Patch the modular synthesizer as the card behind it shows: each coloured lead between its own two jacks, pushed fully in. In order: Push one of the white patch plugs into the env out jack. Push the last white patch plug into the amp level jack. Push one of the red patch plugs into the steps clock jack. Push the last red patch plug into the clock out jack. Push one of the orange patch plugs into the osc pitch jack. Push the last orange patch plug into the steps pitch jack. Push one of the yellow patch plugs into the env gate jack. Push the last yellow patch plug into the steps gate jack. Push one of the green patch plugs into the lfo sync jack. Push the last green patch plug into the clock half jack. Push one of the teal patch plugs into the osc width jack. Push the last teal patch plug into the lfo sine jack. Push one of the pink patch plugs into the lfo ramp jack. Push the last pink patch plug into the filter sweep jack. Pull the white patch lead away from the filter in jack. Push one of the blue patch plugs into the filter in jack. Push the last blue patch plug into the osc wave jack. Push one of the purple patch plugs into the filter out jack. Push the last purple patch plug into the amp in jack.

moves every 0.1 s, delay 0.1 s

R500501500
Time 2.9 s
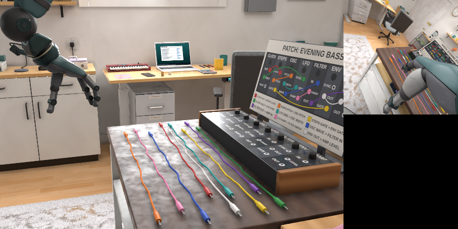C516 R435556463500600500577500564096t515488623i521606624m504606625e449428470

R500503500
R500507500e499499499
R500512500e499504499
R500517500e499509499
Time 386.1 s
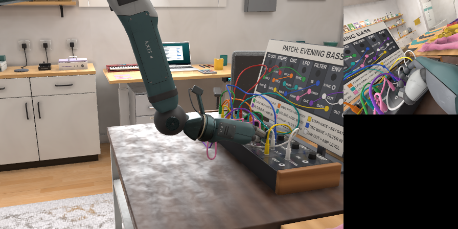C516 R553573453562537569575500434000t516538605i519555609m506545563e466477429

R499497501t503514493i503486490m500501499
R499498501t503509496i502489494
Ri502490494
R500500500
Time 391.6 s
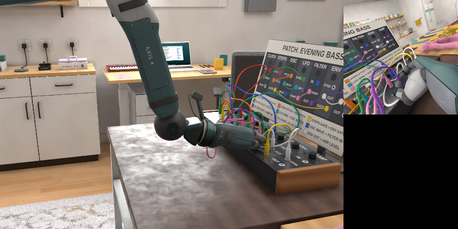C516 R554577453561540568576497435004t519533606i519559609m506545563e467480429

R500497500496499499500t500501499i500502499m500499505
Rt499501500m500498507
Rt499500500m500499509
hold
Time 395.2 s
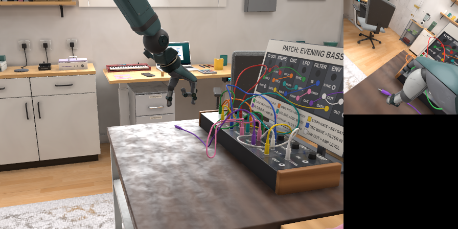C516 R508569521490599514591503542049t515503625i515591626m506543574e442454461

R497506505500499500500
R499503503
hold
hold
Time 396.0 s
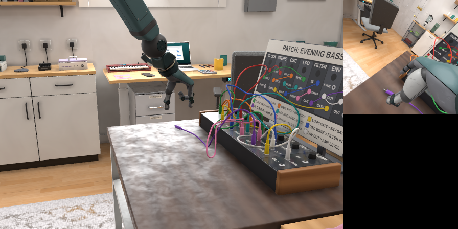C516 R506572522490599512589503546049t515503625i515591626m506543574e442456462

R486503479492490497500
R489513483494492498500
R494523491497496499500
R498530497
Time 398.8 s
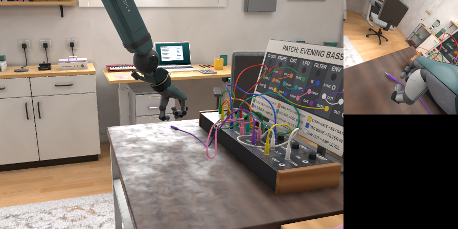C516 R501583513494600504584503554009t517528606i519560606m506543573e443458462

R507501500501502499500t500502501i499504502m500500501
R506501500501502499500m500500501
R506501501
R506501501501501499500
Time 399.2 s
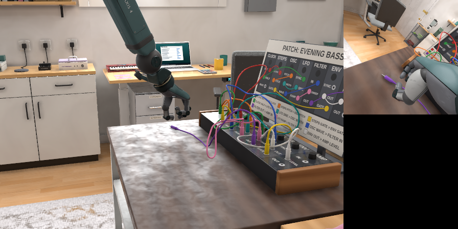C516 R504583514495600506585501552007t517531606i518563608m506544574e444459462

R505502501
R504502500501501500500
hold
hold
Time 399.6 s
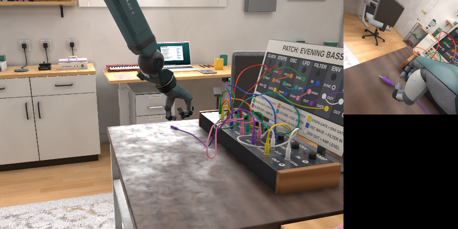C516 R506583514495600507586500551008t517531606i518564608m506544574e445460462

R501500500
hold
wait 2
R499506503499498499500
R497512506498496499500
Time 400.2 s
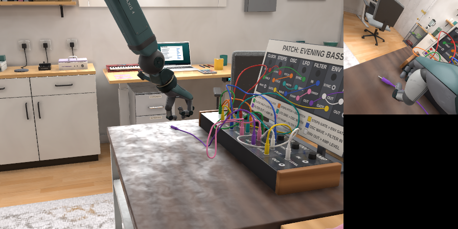C516 R506583514495600507586500551008t517531606i518564608m506544574e445460462

R496518509498494498500
R495520509498494498500
R497519506498496499500
R499516503499498500500
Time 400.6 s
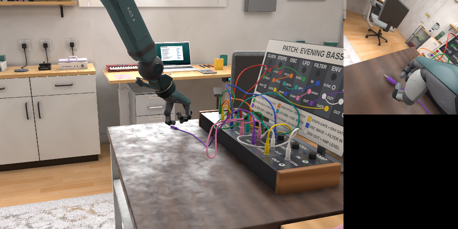C516 R505589517497600504582500557008t517531606i518564608m506544574e446465465

R500511501
R500506500
R500504500
hold
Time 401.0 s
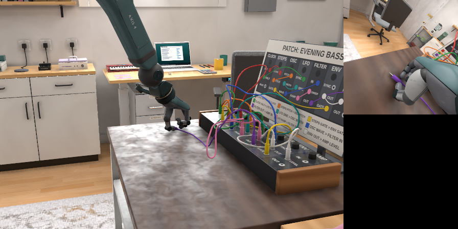C516 R504593518498600503581500559008t517531606i518563608m506544574e447469466

hold
Rt500505500i500495500
hold
hold
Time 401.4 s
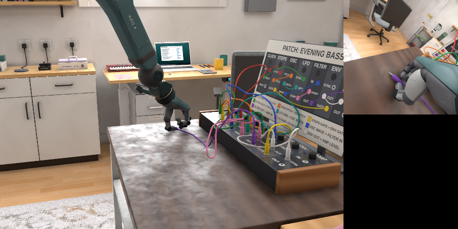C516 R505593518498600503581500559007t517531606i518563608m506544574e447469466

Ri500495500
hold
Rt500498500i500498500
Rt501503497i501496497m500500499
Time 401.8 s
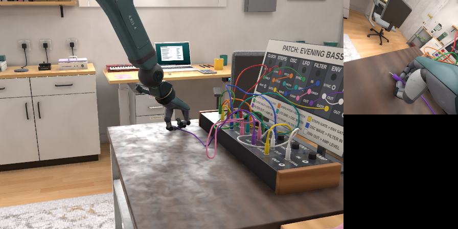C516 R505593518498600503581500559000t517535607i518558608m506544574e447469466

Rt502510494i502490494m500500497
Rt502516490i503486491
Rt502514492i503487493m500500497
Rt502515492i503486492m500500497
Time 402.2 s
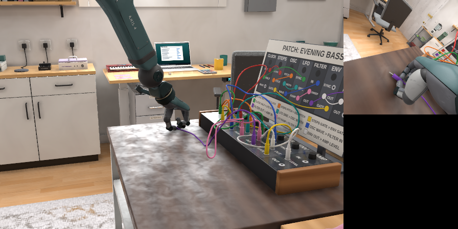C516 R504594518498600503581500559000t518537605i519556606m506544572e447469466

Rm500500497
Rm500500497
R500501500t502513493i503487492m500500497
R500494500500499499500t501512494i502488493m500500497
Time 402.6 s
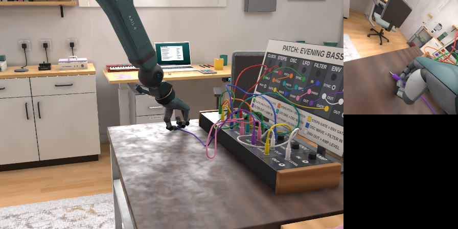C516 R504593518498600503581500559000t518537605i519555607m506544568e447469466

R500486499499497498500t501511495i502489494m500500497
R500477494499497496500t501510495i502490494m500500497
R499472488499497496500i500490494
R500471480498497495500t502509495m500501498
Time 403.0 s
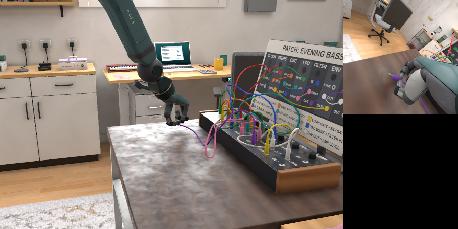C516 R504588517500600502579498561000t517537605i522555607m506544565e446464465

R500474474497497495500i499491495
R499476469497498495500
R500477465497499494500
R501478460497499494500t503508496
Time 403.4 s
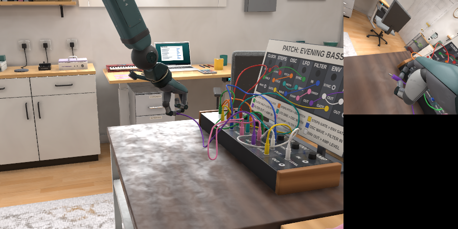C516 R504576507508600499577494564000t517537605i521555607m506545563e442453458

R503481456496500493500
R504485454496500493500
R505488451495501493500
R507490449494501493500
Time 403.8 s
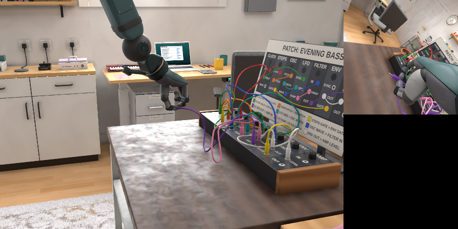C516 R506568489518598495575489565000t518537605i521555607m506545563e440443448

R509491447494502492500
R509493446494502492500
R509495446493502493500
R510497445492503493500
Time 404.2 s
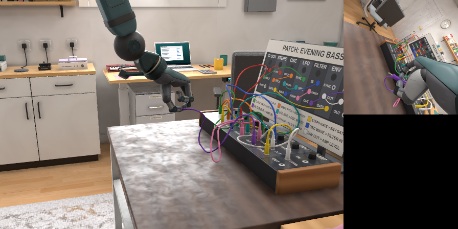C516 R509563468529595487575486564000t518537605i521555607m506545563e439438439

R512498445492503493500
R514497446491503492500
R516497447491503492500
R521496449490502492500
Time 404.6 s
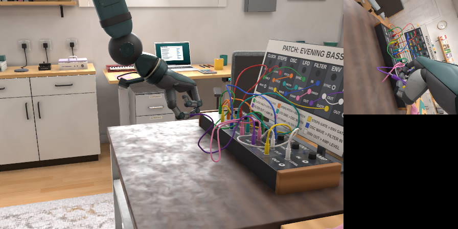C516 R514561446538589475576485563000t518537605i521555607m506545563e441437430

R527495452488501493500
R533494457487499493500
R539493464487498492500
R545492473486496492500
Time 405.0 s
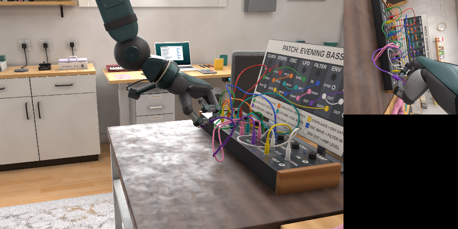C516 R525558426546580462576487564000t518537605i521555607m506545563e445439422

R549492483486495493500
R551491493487494493500
R552491501488493493500
R553492505488493494500
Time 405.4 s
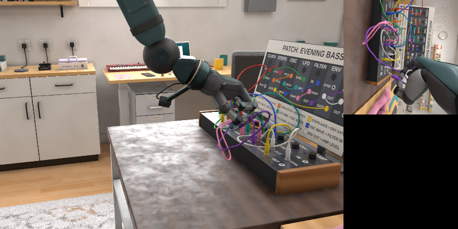C516 R546554418557566451570492571000t518537605i521555607m506545563e451446419

R553494507488493494500
R553499509488493493500
R550506509488493493500
R538522509488494494500
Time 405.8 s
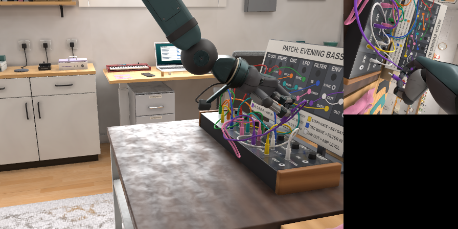C516 R568551420568551447562499579000t518537605i521555607m506545563e458456420

R524537507490495495500
R511540506493496496500t501510495i500490495
R504534504
R500523503499499499500
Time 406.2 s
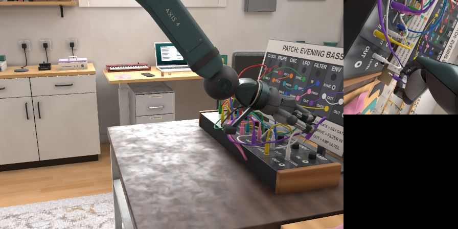C516 R580560422574540446557506582000t518537605i521555607m506545563e466473422

R499515502
R500508501
R500505501
hold
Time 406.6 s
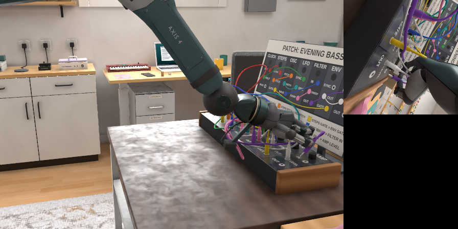C516 R580569423575537446556507583000t517537606i522555608m506545563e468479422

hold
hold
R501501500500500495500
R503501501501500489500
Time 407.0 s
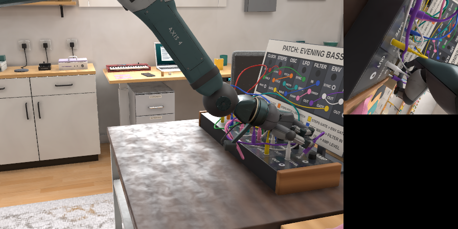C516 R580569423576537446556507583000t517537606i522555608m506545563e468479422

R504502502502500487500
R504502502502500487500
R503502501501500491500
R502502500500500495500
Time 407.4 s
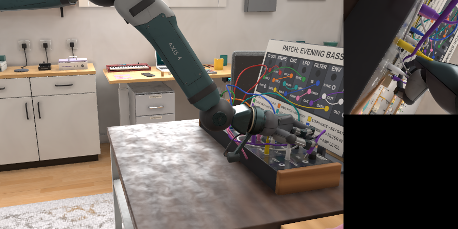C516 R582569423581525447556495583000t517537606i522555608m506545563e469485423

R501501500500500497500
hold
hold
hold
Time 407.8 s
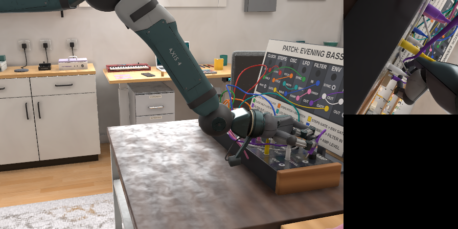C516 R582569424582523447556493583000t517537606i522555608m506545563e469487423

R500502498503501498500
R500502497505501496500
R500504498504501496500
R500505499
R500506500
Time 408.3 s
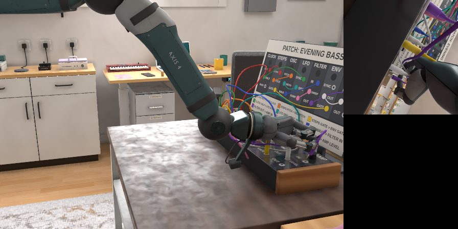C516 R582569423582522447556487582000t517537606i522555608m506545563e470489422

R499505500500500500500
R498505501
R497504501500500501500
R496503501499500504500
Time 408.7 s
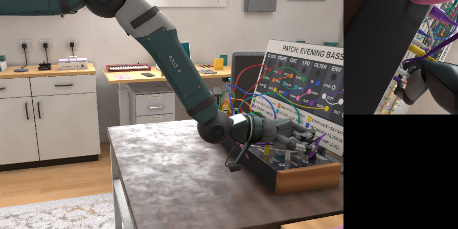C516 R582570423582522447556486582000t517537606i522555608m506545563e470490422

R495502501499500507500
R494502501499500508500
R494502501499500509500
R494503501499500509500
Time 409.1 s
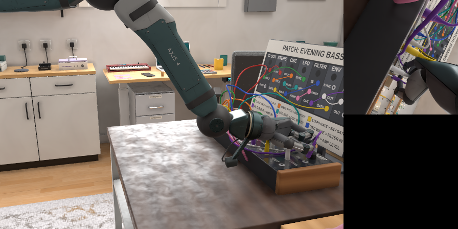C516 R581571423580528447557491582000t517537606i522555608m506545563e469486422

R494502501499500509500
R494502501499500507500
hold
Rt501511495i499489493
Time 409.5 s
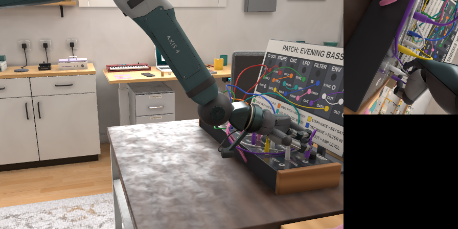C516 R579571423577536447557499582000t518537606i522556609m506545563e468481422

hold
R498503501499500501500
hold
hold
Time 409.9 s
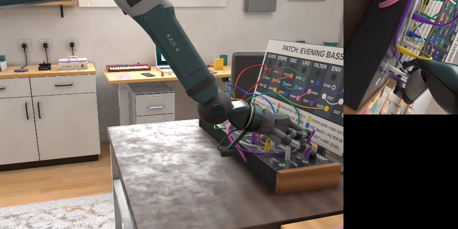C516 R579571423576537447557499582000t518537606i524556610m506545563e468481422

hold
hold
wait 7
R497506500
R497508500t501515491i497484488
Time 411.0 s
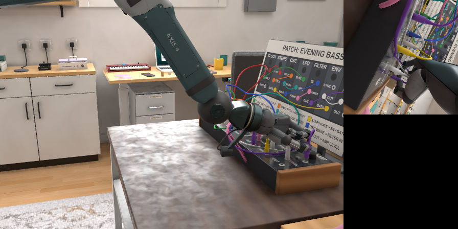C516 R579571423576537447557500582000t518537606i525556610m506545563e468481422

R497510500500500501500t502517490i498482487
R497511501i499482486
R498510501
R498508501i504482488
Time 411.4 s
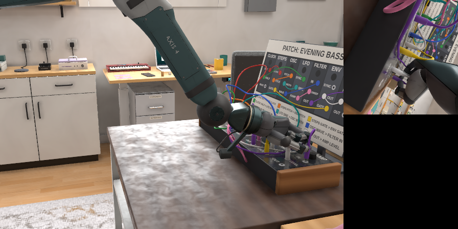C516 R578572423576537447557500582000t516538606i519556609m506545563e468482422

R498504499t504512493i503487491m500499503
R497501499t503503498i501497497m500499506
R498501499t502496500i500504499m500497508
R499501500t501495500i499505499m500499508
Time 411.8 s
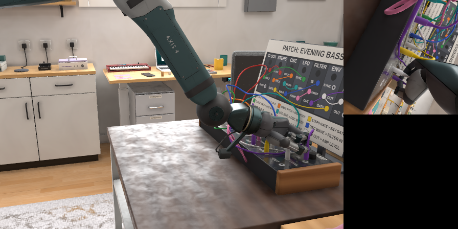C516 R578572423576538447557500582000t517537606i519556608m506545566e468481422

R500500501500500496500i499505500m500499507
R500498502501500493500t500497501i499504500m500500506
R500497503502500491500t500499501i500501500m500500505
R500497503502500491500i500499500
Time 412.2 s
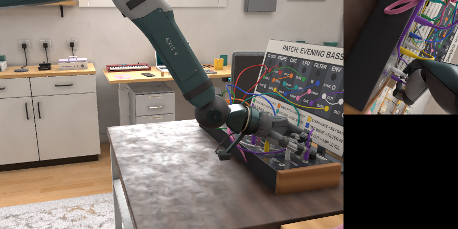C516 R578571423578534447557496582005t518532606i518562608m506543575e468482422

R500498502501500494500t500501500
R500499501501500497500
hold
R500501500500500499500m500501500
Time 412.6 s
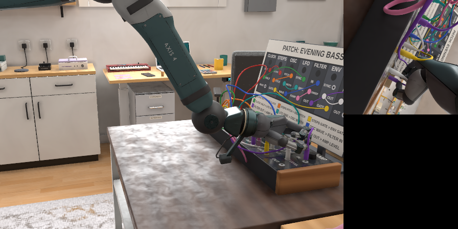C516 R578570424580530448557490582004t518533606i518561608m506543577e469484423

Rm500500499
hold
Rm500500499
R500501499m500500499
R500501498
R500500497t500504500i501495500
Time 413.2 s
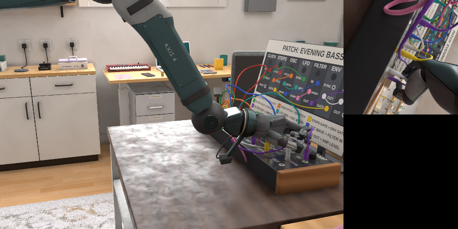C516 R578570424580529448557490582004t518533606i518561608m506544575e469484423

hold
R500501499t500504500i501495500
Ri500495500
Ri500495500
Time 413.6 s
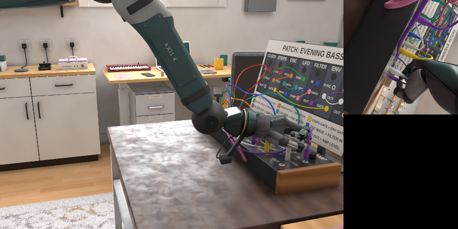C516 R578570423580529448557490582000t518537606i519556608m506544575e469484422

Rt500499500i500497500
Rt501502498i501496498m500500499
Rt501504497i501495497m500500498
Rm500500497
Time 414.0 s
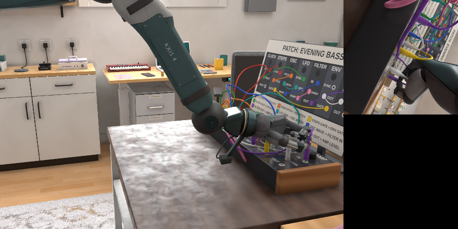C516 R578570423580529448557490581000t518537607i519554609m506544574e469484422

hold
R500503501t500505498i501495497m500500498
R500505501
R500508501t501506497i501494497m500500498
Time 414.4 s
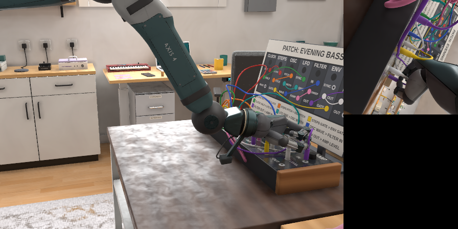C516 R578570423580529448557490581000t518536606i519553608m506544572e469484422

R500510501
R499512501t502508496i502493495
R499514500
R499516500t503509496i502491495m500500499
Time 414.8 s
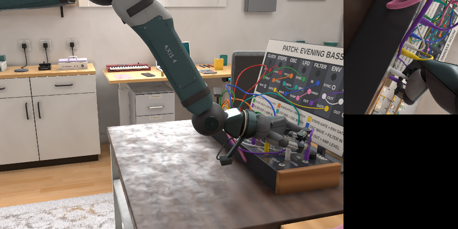C516 R578570424580529448557489582000t516537606i519554609m506544570e469485423

R499519500
R498521499t502510495i500489494
R498519499
hold
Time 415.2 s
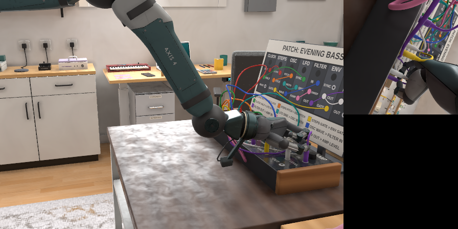C516 R578571424580529448557488581000t517537607i522553608m506545569e469486423

Rt504511494i502489494m500499499
hold
Rt504513493i503488493
hold
R499513499t504512493i502489492m501499500
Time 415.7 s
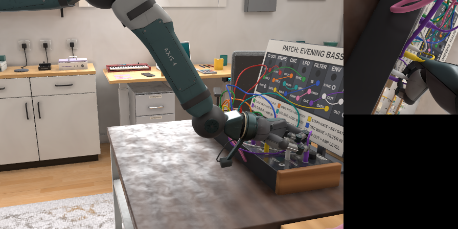C516 R578572424580529448557489581000t515537607i519553608m506545567e469486423

R499505499t503506496i501496496m501499503
R499501499t503498499i500505499m500499505
R499500499t502495500i499509500m500500504
Rt502494501i499509501m500500503
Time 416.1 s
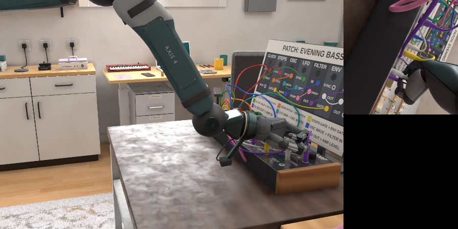C516 R578571423580530448557490581000t517537606i519555607m506544570e469485422

R500501500m500500503
R500500500t500498500m500500504
R500498500m500500504
R500498500m500499504
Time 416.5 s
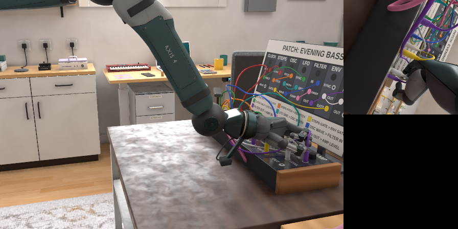C516 R578571423580529448557490582007t518532606i518563608m506544574e469485422

R500499500
Ri500499499
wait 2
R498495502t500499500i499500500m501500500
R494487504t499494500i498506500
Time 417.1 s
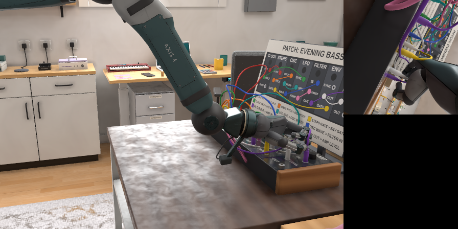C516 R578570423580529448557490582006t518532606i518562607m506543577e469484422

R489480507502499501500t498487502i497516500m500500499
R484477509504499502500t499489501i497518499m500500498
R481474512506499503500t499491501i497515499
R478473515507499504500t500496499i498510498
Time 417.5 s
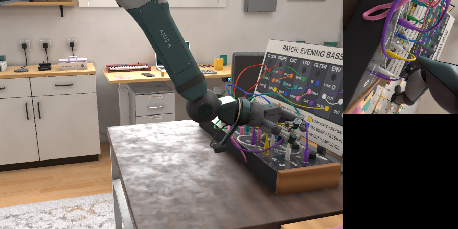C516 R573563426580531449556488582022t516521607i516574607m506543576e466475424

R478475514507499504500t500498499i499500500
R480479512507499504500i500495501
R485484510505500503500i501493501
R489489507504500502500
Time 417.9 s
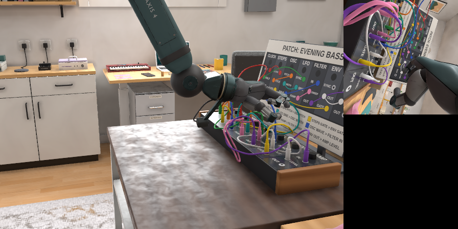C516 R565553431579539453556484581030t516518607i516582607m507543575e460460426

R494494504
R497498502501500501500
hold
hold
